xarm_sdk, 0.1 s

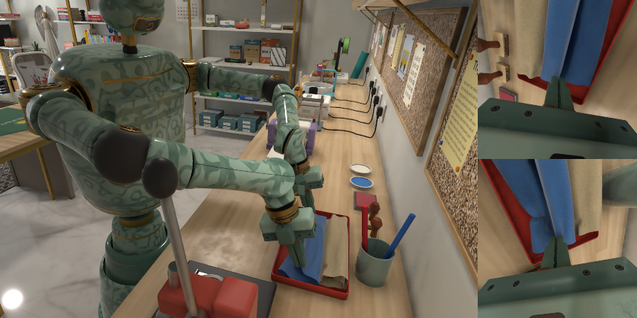R 624 -95 895, 36 6 -93, 92 17 36, 2. L 588 106 898, 36 6 -93, -92 -15 -37, 2. Base. Camera 741 -617 1393, -42 80 -44, 88 48 2
right.set_servo_cartesian([624.0, -94.7, 894.7, 158.9, 0.1, 100.2])
right.set_gripper_position(15)
left.set_servo_cartesian([588.2, 105.7, 898.0, -158.6, 0.1, -80.5])
left.set_gripper_position(15)
base.move(0.0, 0.0, 0.0)

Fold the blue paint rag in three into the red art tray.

right.set_servo_cartesian([603.1, -98.6, 888.1, 159.9, 0.1, 100.2])
right.set_gripper_position(0)
left.set_servo_cartesian([568.1, 103.0, 891.5, -159.6, 0.2, -80.5])
left.set_gripper_position(0)
